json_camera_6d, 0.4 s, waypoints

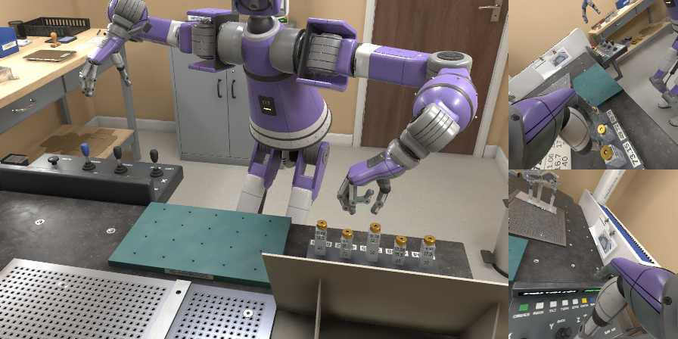R -403 -228 1294, 1 88 48, -73 34 -59, 96, tips 15 -12 123, 21 106 124, 4 106 125, -13 107 122. L 228 79 974, 2 87 49, 98 8 -17, 30, tips 15 -25 124, 24 -69 125, 6 -69 125, -10 -40 66. Camera 695, -1 -87 -48
{"right": {"position": [-0.403, -0.228, 1.294], "rotation": [0.680, 0.346, -0.646, -0.733, 0.336, -0.592], "gripper": 0.096, "thumb": [0.015, -0.012, 0.123], "index": [0.021, 0.106, 0.124], "middle": [0.004, 0.106, 0.125], "ring": [-0.013, 0.107, 0.122]}, "left": {"position": [0.228, 0.079, 0.974], "rotation": [0.188, -0.485, 0.854, 0.982, 0.077, -0.172], "gripper": 0.030, "thumb": [0.015, -0.025, 0.124], "index": [0.024, -0.069, 0.125], "middle": [0.006, -0.069, 0.125], "ring": [-0.010, -0.040, 0.066]}}

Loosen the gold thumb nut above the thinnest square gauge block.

{"right": {"position": [-0.403, -0.228, 1.294], "rotation": [0.680, 0.346, -0.646, -0.733, 0.335, -0.592], "gripper": 0.096, "thumb": [0.015, -0.012, 0.123], "index": [0.021, 0.106, 0.124], "middle": [0.004, 0.106, 0.125], "ring": [-0.013, 0.107, 0.122]}, "left": {"position": [0.207, 0.097, 0.984], "rotation": [-0.283, -0.463, 0.840, 0.959, -0.146, 0.242], "gripper": 0.030, "thumb": [0.015, -0.024, 0.124], "index": [0.024, -0.070, 0.125], "middle": [0.006, -0.069, 0.125], "ring": [-0.010, -0.040, 0.066]}}
